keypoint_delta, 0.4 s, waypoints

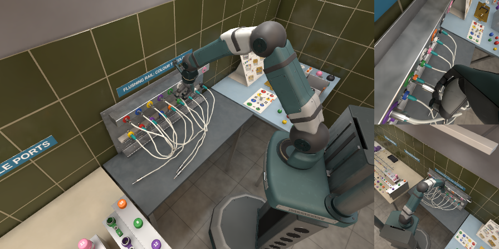R -39 711 795, -60 77 -23, 63 63 46, 0, tips 17 37 106, 19 53 108, 7 45 61. Base. Camera 983, 1 75 66, 100 -1 0

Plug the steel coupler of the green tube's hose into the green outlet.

R496501504497496498502502502t502514492i503487491m500501499 B500500500
